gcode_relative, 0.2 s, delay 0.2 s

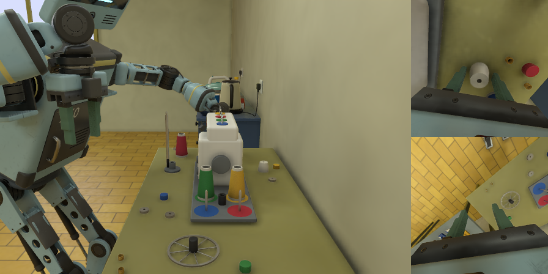R 402 -405 343, 0 0 -100, 19 98 0, 56. L 497 483 23, 0 0 -100, -34 94 0, 58. Base. Camera 798 -966 517, -24 93 -27, 97 25 0

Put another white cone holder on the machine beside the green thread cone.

T2 G91 G1 X0.0 Y0.0 Z0.0 A0.0 B0.0 C0.0 S12.1
